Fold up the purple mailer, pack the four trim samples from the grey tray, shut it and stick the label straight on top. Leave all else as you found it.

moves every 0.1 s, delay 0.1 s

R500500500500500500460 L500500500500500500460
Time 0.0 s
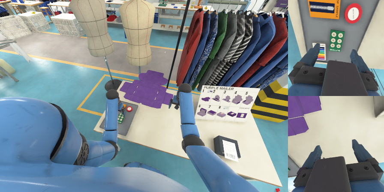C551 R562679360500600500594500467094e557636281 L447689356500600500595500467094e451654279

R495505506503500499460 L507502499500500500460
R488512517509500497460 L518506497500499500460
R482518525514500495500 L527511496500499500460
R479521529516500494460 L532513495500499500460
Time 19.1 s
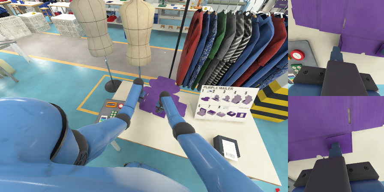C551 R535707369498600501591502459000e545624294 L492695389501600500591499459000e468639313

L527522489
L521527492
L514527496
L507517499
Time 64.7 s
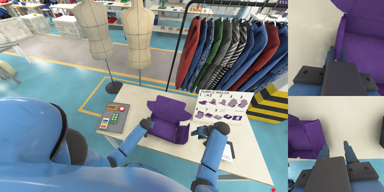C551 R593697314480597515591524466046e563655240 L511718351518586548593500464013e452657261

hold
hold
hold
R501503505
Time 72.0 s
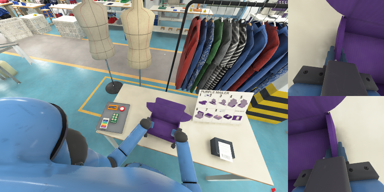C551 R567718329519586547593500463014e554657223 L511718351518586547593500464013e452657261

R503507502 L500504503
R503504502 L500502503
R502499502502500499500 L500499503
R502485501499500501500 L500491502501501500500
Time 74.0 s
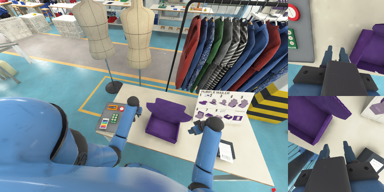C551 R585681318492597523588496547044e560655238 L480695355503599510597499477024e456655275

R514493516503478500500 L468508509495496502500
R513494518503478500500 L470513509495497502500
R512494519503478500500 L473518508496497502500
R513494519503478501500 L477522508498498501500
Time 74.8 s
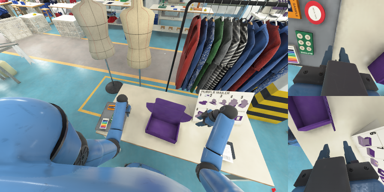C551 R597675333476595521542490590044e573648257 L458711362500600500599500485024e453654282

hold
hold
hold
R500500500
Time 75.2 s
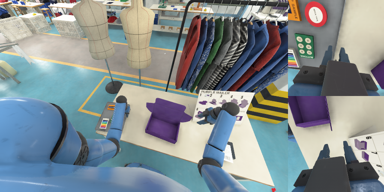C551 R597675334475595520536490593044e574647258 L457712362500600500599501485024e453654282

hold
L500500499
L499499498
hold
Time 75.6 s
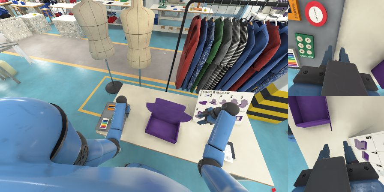C551 R597675334475595520537490593044e574647258 L457712362499600500599501485024e453654282

hold
hold
L501511499500499499497
L501520498
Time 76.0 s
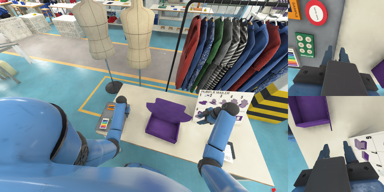C551 R598675334475595520537490593044e574647258 L457713362500600500599500485024e453654282

L500519498
L500512500
L500506500
hold
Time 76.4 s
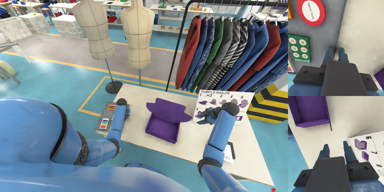C551 R598675334475595520537490593044e574647258 L457720361500600500599500486021e453654282

hold
L500500500500500500479
hold
hold
hold
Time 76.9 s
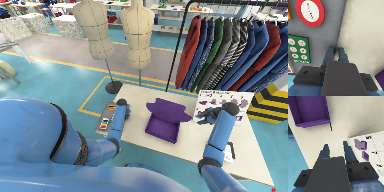C551 R597675334475595520537490593044e574647258 L457720361500600500599500486007e453654282

hold
hold
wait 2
L510499494500502500500
L520499489500504500500
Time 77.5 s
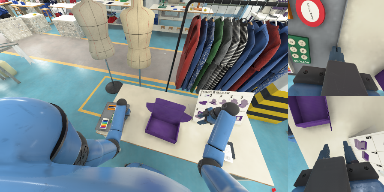C551 R598675334475595520537490593044e574647258 L457720361500600500599500485002e453654281

L524499487500505500500
L524499486500506500500
L524499487500506500500
L522500488500505500500
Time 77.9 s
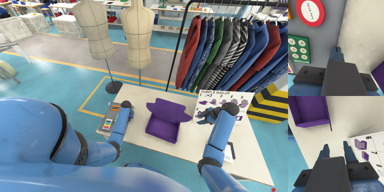C551 R597675334475595520537490593044e574647258 L468720355500600500597500477002e455655276

L517499491500504499500
L511499494500503499515
L505500497
L502500498
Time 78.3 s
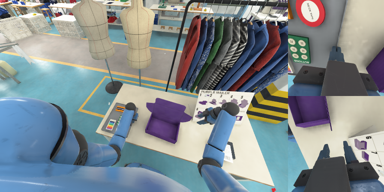C551 R598675334475595520537490593044e574647258 L474720352500600500596500472002e455655274

hold
hold
hold
L499497500
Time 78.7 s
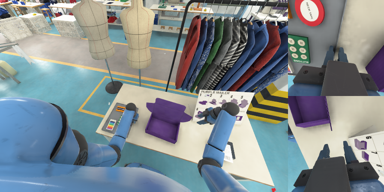C551 R597675334475595520537490593044e574647258 L475720352500600500596500472017e455655274

L499484499
L497470497501498500540
L489464491504495500540
L482463485507492499540
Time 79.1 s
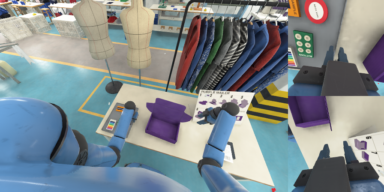C551 R597675334475595520537490593044e574647258 L472709350500600503597500475017e454656270

L478463481509489499540
L476464481509488499540
L476465481509489499540
L476465481509489499540
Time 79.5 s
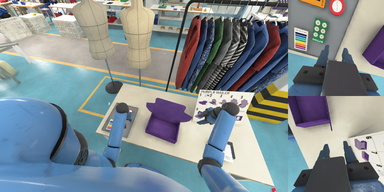C551 R598675334475595520537490593044e574647258 L463693342501598517600500492056e451656255

L478468482508489499538
L481473485507491500500
L488484491504495500500
L496495497501498500500
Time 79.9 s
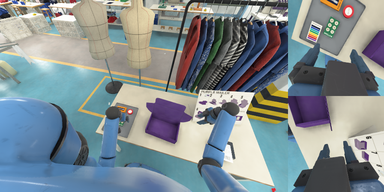C551 R598675334475595520537490593044e574647258 L455682336500596527600499504094e451655246

hold
L500500501
hold
hold
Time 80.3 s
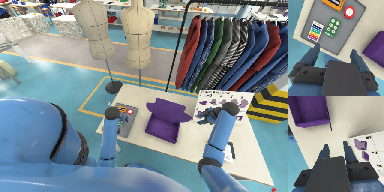C551 R598675334475595520537490593044e574647258 L455682336499596527600500504094e451655245

L503508513498494499477
L506518527495487498500
L508524536493483498500
L510525540493482498500
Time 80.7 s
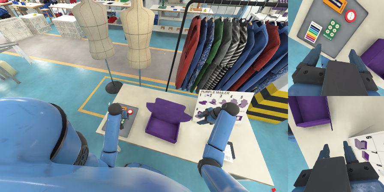C551 R598675334475595520537490592044e574647258 L457689346497598521598498521071e451657259

L510525540493482497500
L510525539493482497500
L510525539493482497500
L510524539493482497500
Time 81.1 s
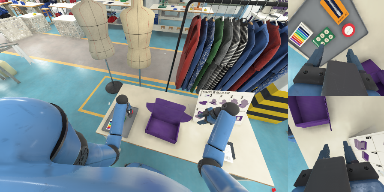C551 R597675334475595520537490593044e574647258 L462700363497600508588499548071e454654280

L509522536494483497500
L508519531495486498500
L505511518497492499500
L502503505500497499500
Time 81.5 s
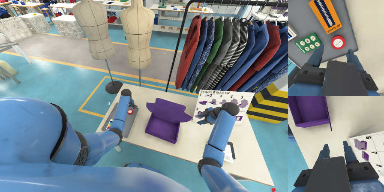C552 R597675334475595520537490593044e574647257 L465708376499600499576501564071e456648296

hold
hold
hold
hold
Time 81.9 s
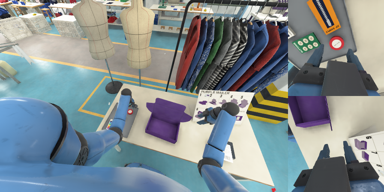C551 R598675334475595520537490593044e574647258 L465708376500600500576500565071e456649297

L500511501
L500522501
L500523501
L500518500
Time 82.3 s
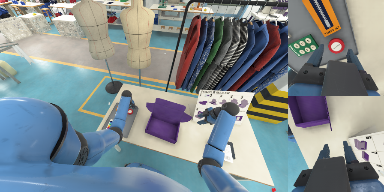C551 R597675334475595520537490593044e574647258 L465716376500600500576500565071e456648297

L500513500
L500510500
L500505500
L500501500500500500460
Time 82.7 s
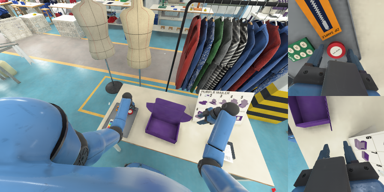C551 R598675334475595520537490593044e574647258 L465720376500600500576500565071e456648298

L500500500500500500460
L500500500500500500460
hold
L500499500500500500460
L500499499500500500460
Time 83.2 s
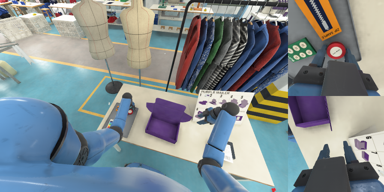C551 R598675334475595520537490593044e574647258 L465720376500600500576500565053e456648298

L500500500500500500490
L500500500500500500490
L500499500500500500490
hold
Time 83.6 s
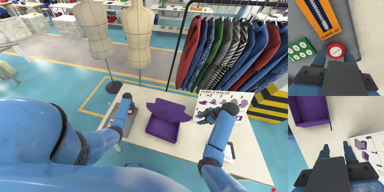C551 R598675334475595520537490593044e574647258 L465720376500600500576500565052e456648298

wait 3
L498488500500499500500
L495478501500496500500
L485484505500487500500
L475494508500478500500
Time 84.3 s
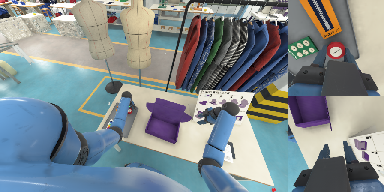C551 R597675334475595520537490593044e574647258 L463715377500600500572500569052e455648298

L469499510500473500500
L468500511500472500500
L470500510500474500500
L473500509500476500500
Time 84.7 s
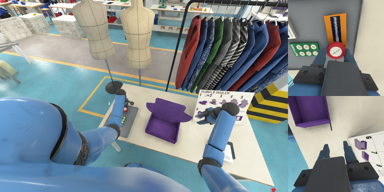C551 R598675334475595520537490593044e574647258 L450714381500600500539500592052e451646302

L482506505500484501500
L492510502500492501500
L497508501
L499502501501500500519
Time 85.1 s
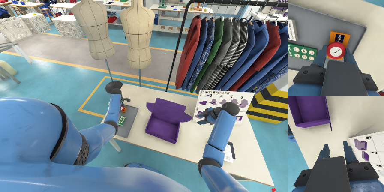C551 R598675334475595520537490593044e574647258 L443717383499600499519501598052e449644305

hold
L500500499500500500500
hold
hold
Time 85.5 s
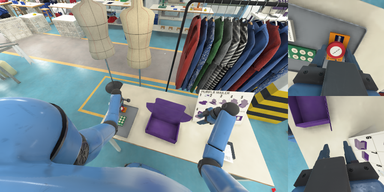C551 R598675334475595520537490593044e574647258 L443717383500600500519500598071e449644305

hold
L500500500
L500505500
L500509500
L500507500
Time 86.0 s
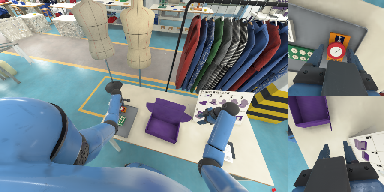C551 R597675334475595520537490593044e574647258 L443719384499600500519500598071e449644306

L500502500500500500460
L500500499500500500460
L500499499500500500460
L500500500500500500460
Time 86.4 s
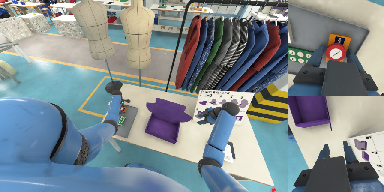C551 R598675334475595520537490593044e574647258 L443720383499600500519500598056e449644306

L500500500500500500490
L500500500500500500490
L500500500500500500490
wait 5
L500488498500503500500
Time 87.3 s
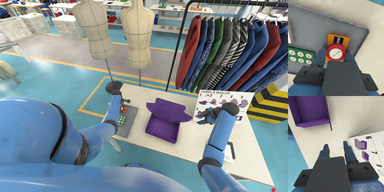C551 R598675334475595520537490593044e574647258 L443720384500600500519500598053e449644306

L501477495500509500500
L502483489500519500500
L503495482500528500500
L504499480500533500500
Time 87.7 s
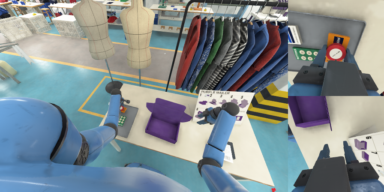C551 R597675334475595520537490593044e574647258 L444714379499600500545500589053e449647299

L504500480500533500500
L503500481500533500500
L503500481499533500500
L504500480499533500500
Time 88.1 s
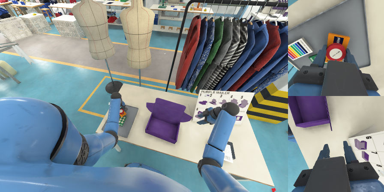C551 R598675334475595520537490593044e574647258 L446714370500600500583500556053e450651290

L504500480500533500500
L504500481500533500500
L504500481500533500500
L503499481500533500500
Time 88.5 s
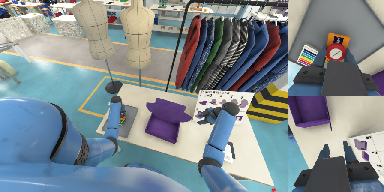C551 R598675334475595520537490593044e574647258 L447714362500600501600500508053e451654282

L503501482500531500500
L502507487500522500500
L501511493500512500500
L501508497500505500500
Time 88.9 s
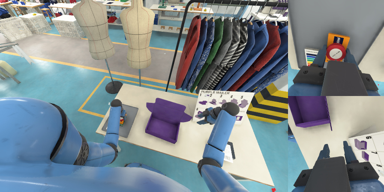C551 R598675334475595520537490593044e574647258 L448717356500600501597500474053e451655276

L500502499500501500518
L500500500500500500500
hold
hold
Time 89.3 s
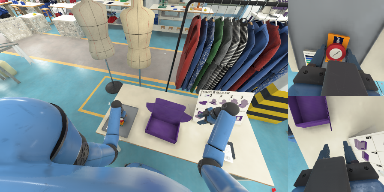C551 R598675334475595520537490593044e574647258 L448717356500600501596500473071e451655275

L500500500
L500505500
L500510500
L500507500
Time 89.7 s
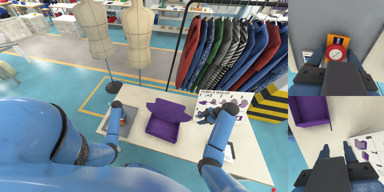C551 R598675334475595520537490593044e574647258 L448720356500600501596500473071e451655276

L500502500500500500460
L500500500500500500460
L500499499500500500460
hold
hold
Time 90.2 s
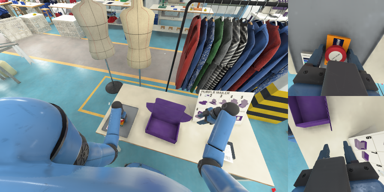C551 R598675334475595520537490593044e574647258 L448720356500600500596500473064e451655276

L499500500500500500460
L499500500500500500490
L500500500500500500490
L500500500500500500490
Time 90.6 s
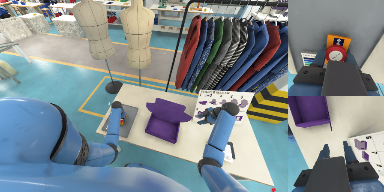C551 R597675334475595520537490593044e574647258 L448720356500600501596500473054e451655276

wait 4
L497488499
L491478495
L478483487500499500500
L466494480499498500500
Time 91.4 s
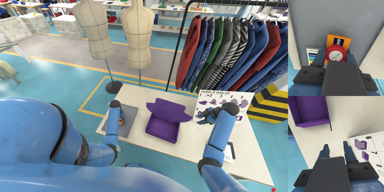C551 R597675334475595520537490593044e574647258 L443714353500600501596500473054e450656273

L460499477500497500500
L462501478500497501500
L473506485
L486511493
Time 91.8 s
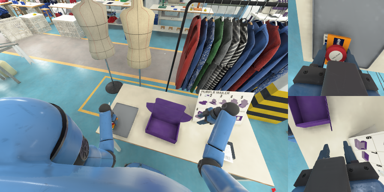C551 R598675334475595520537490593044e574647258 L428715345500600501597500477054e450656267

L495508497
L499503499500500500516
L500500500
hold
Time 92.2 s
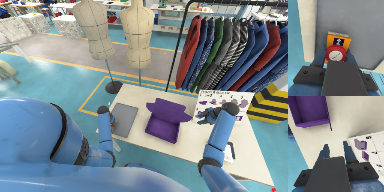C551 R597675334475595520537490593044e574647258 L427717344500600500597500477054e449656266

hold
hold
hold
hold
L500503500
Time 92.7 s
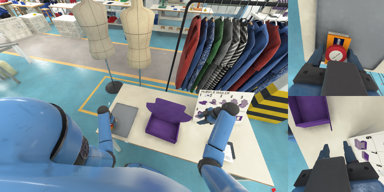C551 R598675334475595520537490593044e574647258 L427717344500600500597500477070e449656267

L500505500
L500503500
L500501500500500500460
L500500500500500500460
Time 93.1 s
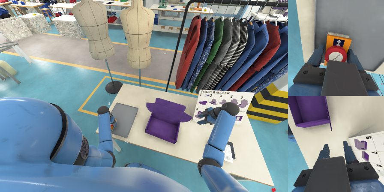C551 R598675334475595520537490593044e574647258 L427719344500600500597500477070e449656267

L500500500500500500460
hold
L500499500500500500460
L500499500500500500490
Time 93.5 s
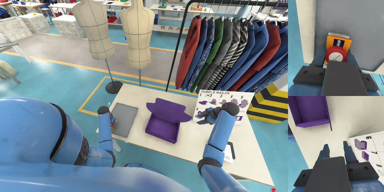C551 R597675334475595520537490593044e574647258 L427719344500600500597500477055e449656267

L500500500500500500490
L500500499500500500490
hold
hold
hold
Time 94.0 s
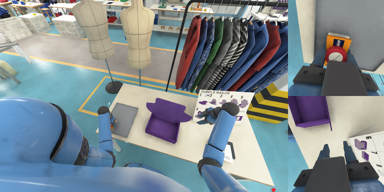C551 R598675334475595520537490593044e574647258 L427719344500600500597500477054e449656267

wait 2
L500484500
L500467500501500500500
L501455500502500500500
L504452498502502501500
